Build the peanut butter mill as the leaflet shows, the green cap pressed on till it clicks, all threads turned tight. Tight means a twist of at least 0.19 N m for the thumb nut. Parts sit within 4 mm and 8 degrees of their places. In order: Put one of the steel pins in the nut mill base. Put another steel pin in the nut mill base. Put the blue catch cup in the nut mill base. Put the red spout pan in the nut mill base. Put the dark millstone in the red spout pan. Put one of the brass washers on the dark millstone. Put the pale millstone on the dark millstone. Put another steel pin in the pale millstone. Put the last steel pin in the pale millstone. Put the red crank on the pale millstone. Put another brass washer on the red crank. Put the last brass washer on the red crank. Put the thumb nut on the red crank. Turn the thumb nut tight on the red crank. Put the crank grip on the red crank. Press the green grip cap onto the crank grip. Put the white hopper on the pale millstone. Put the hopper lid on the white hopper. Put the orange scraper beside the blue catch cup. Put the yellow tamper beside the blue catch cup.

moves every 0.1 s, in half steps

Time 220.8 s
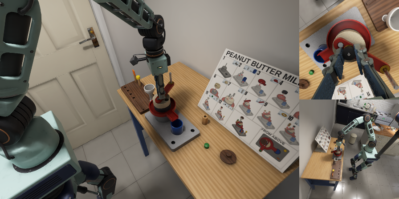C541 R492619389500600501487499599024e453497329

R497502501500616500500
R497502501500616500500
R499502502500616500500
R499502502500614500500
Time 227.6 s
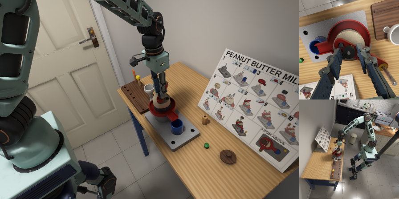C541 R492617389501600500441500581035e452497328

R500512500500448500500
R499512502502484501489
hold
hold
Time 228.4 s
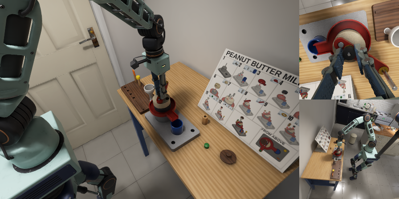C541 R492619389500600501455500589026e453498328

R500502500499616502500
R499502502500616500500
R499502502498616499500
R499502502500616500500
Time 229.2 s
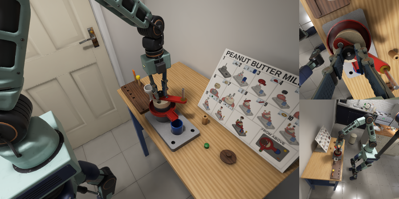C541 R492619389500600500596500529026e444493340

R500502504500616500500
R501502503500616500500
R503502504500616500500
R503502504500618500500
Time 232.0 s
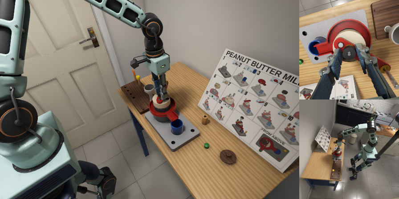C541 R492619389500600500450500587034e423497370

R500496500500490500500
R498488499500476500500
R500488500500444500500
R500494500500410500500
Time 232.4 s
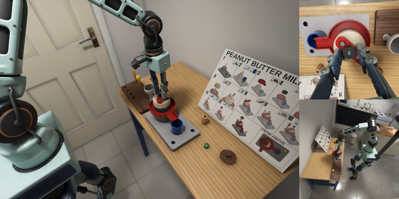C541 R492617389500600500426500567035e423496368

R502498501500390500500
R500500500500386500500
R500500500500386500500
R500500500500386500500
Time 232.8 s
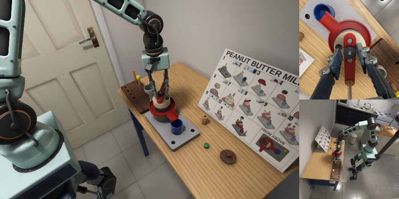C541 R492617389500600500401500489035e427494362

R500500500500386500500
R500500500500388500500
R500500500500386500500
R500500500500386500500
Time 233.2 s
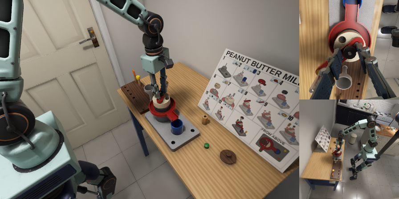C541 R492617389501600500443501418035e431492356

R500500500500386500500
R500500500500388500500
R500500500499388502500
R500500500499386502500
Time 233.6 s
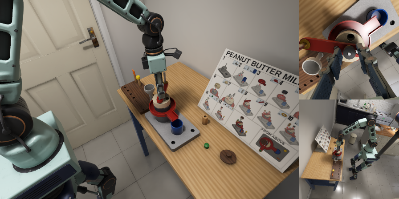C541 R492617389500600500524500403035e435492351

R500500500500386500500
R500500500500386500500
R497500501500384500500
R499502502500386500500
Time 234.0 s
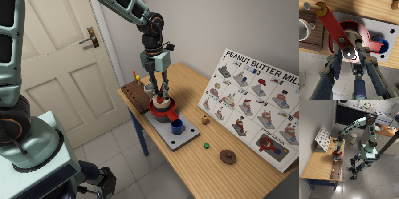C541 R492617389501600500589499455035e438492346

R500500500500386500500
R500500500500388500500
R500500500500386500500
R500500500500386500500
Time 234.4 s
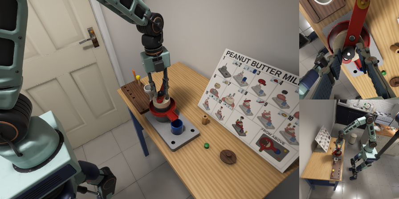C541 R492617389501600500593499537035e442492341

R500500500500386500500
R500500500500386500500
R500500500500386500500
R500500500500386500500
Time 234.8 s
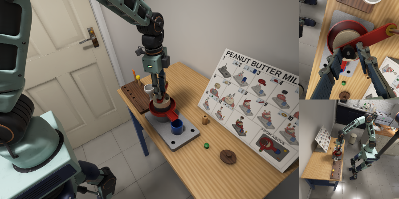C541 R492617389501600501533499595035e447494336

R500500500500386500500
R500502500500386500500
R500502500500386500500
R500504500500390500500
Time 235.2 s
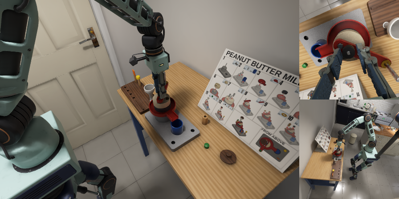C541 R492617389500600500450500587035e452496330

R500508500500426500500
R500512500500470500489
R499510502
hold
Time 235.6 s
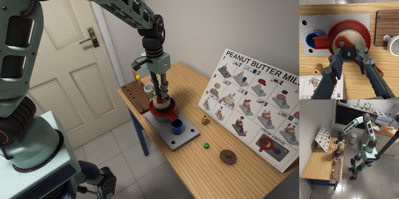C541 R492619389501600500431500573026e454498328

hold
R500502500500504500496
R500502500500540500500
R500502500500584500500
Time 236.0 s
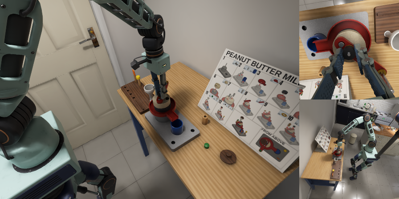C541 R492619389501600500447500585026e454498329

R500502500500610500500
R499502502500616500500
R499502502500616500500
R499502502502616501500
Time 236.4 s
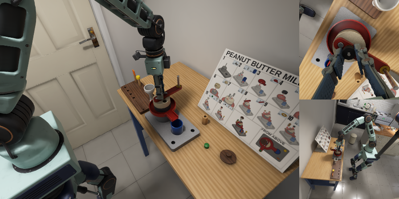C541 R492619389500600500529500596026e449495335

R499502502500614500500
R498502504500616500500
R498502504500616500500
R500502504500616500500
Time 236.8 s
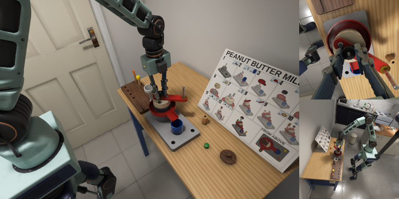C541 R492619389500600500592500540026e444493340

R500502504500616500500
R500502504501616498500
R503502504501614498500
R503502504500616500500
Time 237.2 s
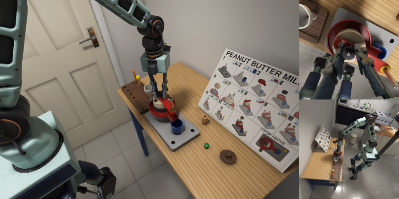C541 R491619389500600500590500457026e440492346

R503502504500618500500
R503502504501616498500
R503502504501614498500
R504502502500612500500
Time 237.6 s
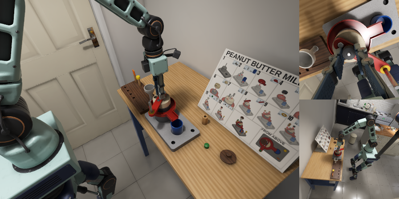C541 R491619389500600501526501403025e436492351

R505502503500576500500
R504502502498532499500
hold
hold
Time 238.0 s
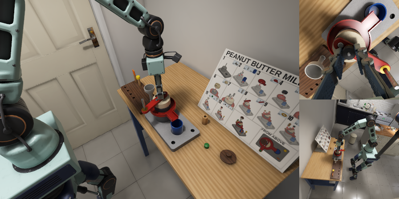C541 R491619389500600500502500400025e435492353

R504502500501520498500
R504502500500540500500
R503502499498540499500
R503502499498528499510
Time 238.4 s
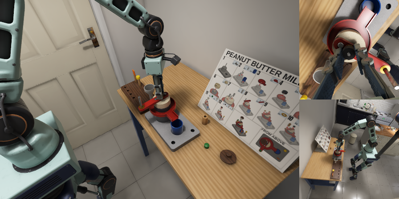C541 R491619389500600500478500402025e434492355

R503502499500514500509
hold
hold
hold
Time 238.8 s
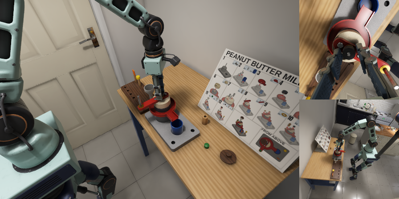C541 R491619389500600501474501403034e433492355

R503496499
R503490499498492499500
R503490499498452499500
R499496502500412500500
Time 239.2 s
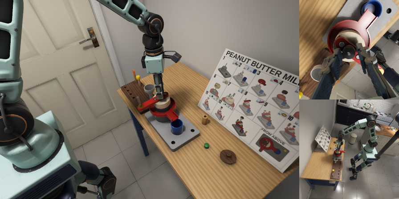C541 R491617389500600500497500400034e433492354

R500500500500392500500
R501500498500390500500
R500500500500390500500
R500500500502390501500
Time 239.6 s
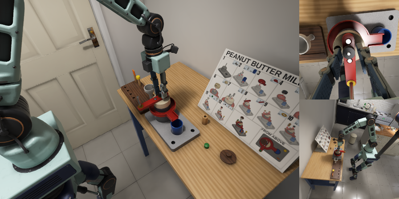C541 R492617389501600500572500431034e437492349

R500500500500390500500
R500500500500390500500
R500500500500390500500
R502500501500390500500
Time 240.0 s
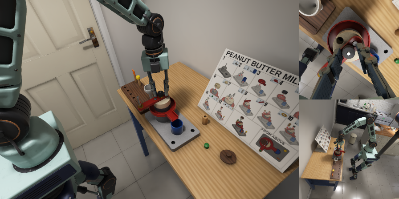C541 R492617389501600500600499505034e440492344

R500500500500388500500
R500500500500390500500
R500500500500390500500
R501502503500390500500
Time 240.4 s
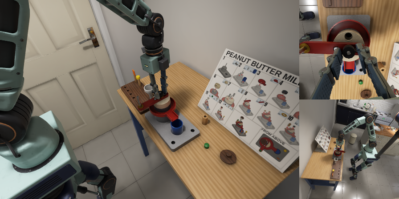C541 R492617389501600500564499577034e444493339

R499502502500390500500
R500500500500390500500
R500500500500390500500
R500500500500390500500
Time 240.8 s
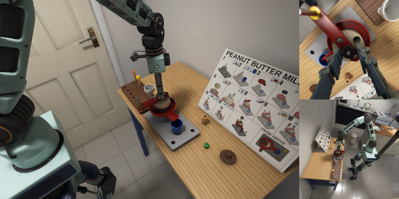C541 R492617389500600500486500599034e449495333

R500500500500390500500
R498500499500398500486
R500500500500436500500
R500500500500476500500
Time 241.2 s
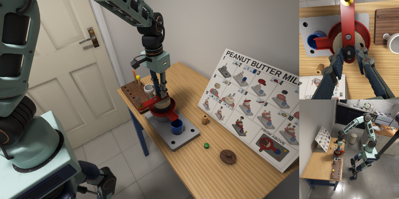C541 R492617389501600500433500574026e453497328

hold
R500500500500506500500
R500500500500528500492
R500500500500552500500
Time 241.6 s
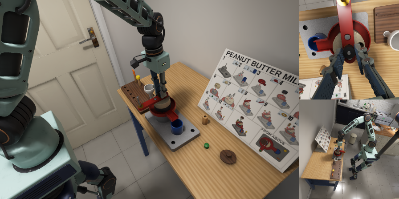C541 R492617389501600500444500583026e452497329

R500500500500564500500
R500500500500566500500
R500500500500564500500
R502500501500568500500
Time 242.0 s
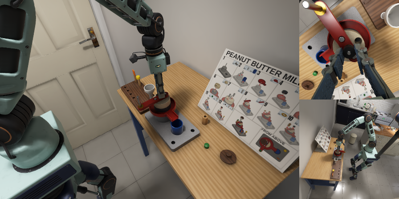C541 R492617389500600500489500599026e449495332

R500500500500588500500
R500500500500608500500
R500500500500616500500
R502500501500616500500
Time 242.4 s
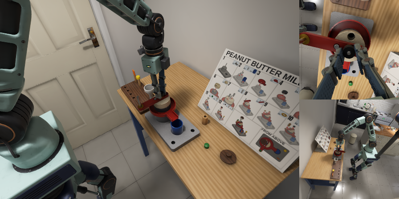C541 R492617389500600500563500577026e446493337

R502500501500618500500
R502500501500620500500
R502500501500618500500
R502500501500620500500
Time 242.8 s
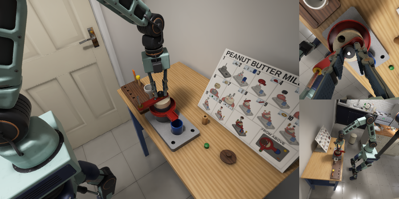C541 R491617389500600501600500500026e441492343

R502500501500620500500
R502500501500620500500
R502500501498618499500
R502500501498618499500
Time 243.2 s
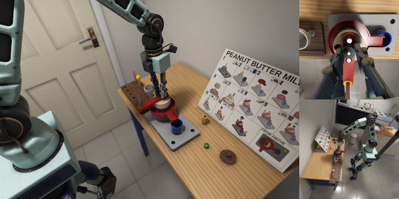C541 R491618389500600500563500422026e437492348

R502500501500620500500
R502500501500620500500
R502500501500620500500
R503500499498620499500
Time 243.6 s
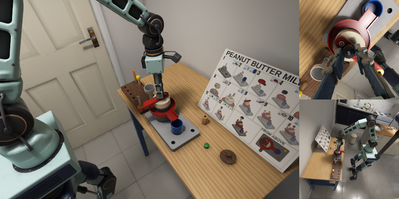C541 R491618389500600500479500402026e434492353

R503500499498618499500
R503500499498620499500
R503500499498620499500
R503500499498616499500
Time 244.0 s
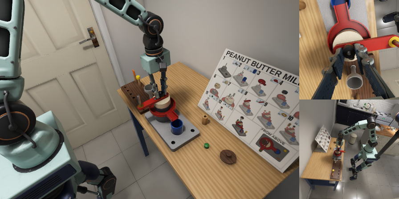C541 R491618389500600501411500455026e430493359

R503500499498598499500
R503500499498578499500
R503500499500566500500
R503500499500564500500
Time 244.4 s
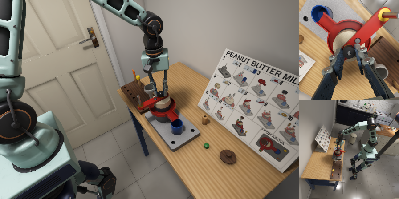C541 R491618389500600501401500512026e427494363

R503500499500566500500
R503500499498564499500
R503500499498566499500
R503500499500566500500
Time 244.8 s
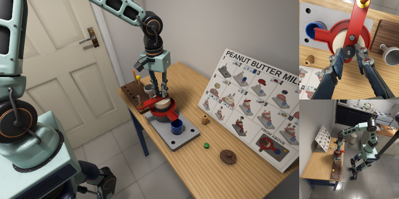C541 R492618389500600500418500557026e424496367

R501500498500564500500
R501500498500562500500
R501500498498548499500
R501500498498532499500
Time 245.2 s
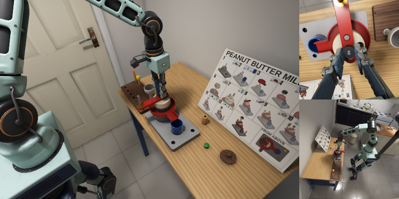C541 R492618389500600500446500584025e422497371

R500500500500490500500
hold
hold
hold
hold
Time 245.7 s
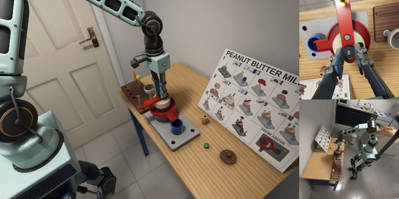C541 R492618389500600501441500580025e422497370

R500500500500500500510
R498500499
hold
R500500500500492500500
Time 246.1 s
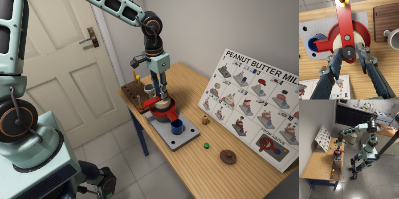C541 R491618389500600501441500581035e422497370

R500500500500452500500
R500500500500410500500
R500500500500390500500
R500500500500384500500
